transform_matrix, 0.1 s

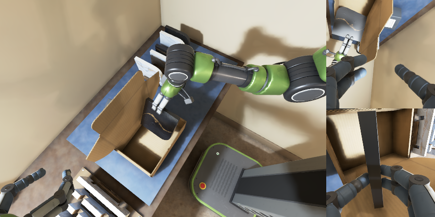R 524 43 221, 20 52 -83, 4 84 54, 10, tips 0 -22 143, 12 5 146, -12 5 146. L 578 364 419, 30 -72 -63, 93 38 1, 43, tips 0 31 145, 12 -30 147, -12 -30 147. Base. Camera 358 244 795, 24 -33 -91, -85 -52 -4
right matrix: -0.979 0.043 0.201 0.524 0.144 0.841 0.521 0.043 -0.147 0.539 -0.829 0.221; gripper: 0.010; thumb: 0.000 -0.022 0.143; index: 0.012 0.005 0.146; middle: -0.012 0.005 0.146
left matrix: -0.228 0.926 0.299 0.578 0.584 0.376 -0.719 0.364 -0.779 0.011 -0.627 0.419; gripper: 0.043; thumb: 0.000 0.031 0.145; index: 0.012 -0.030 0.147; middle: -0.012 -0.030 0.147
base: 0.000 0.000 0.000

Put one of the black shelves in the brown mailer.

right matrix: -0.979 0.042 0.202 0.531 0.145 0.833 0.533 0.099 -0.146 0.551 -0.822 0.191; gripper: 0.000; thumb: 0.000 0.004 0.133; index: 0.012 -0.020 0.129; middle: -0.012 -0.022 0.128
left matrix: -0.228 0.927 0.299 0.579 0.584 0.376 -0.719 0.364 -0.779 0.010 -0.627 0.419; gripper: 0.044
